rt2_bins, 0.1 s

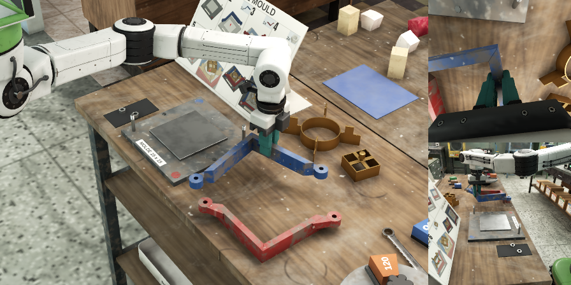R 883 -179 86, 1 0 -100, 97 26 1, 15. Base. Camera 30 -1167 1164, 44 63 -63, 81 -58 -1

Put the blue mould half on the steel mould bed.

0 128 128 134 128 129 128 255 128 128 128
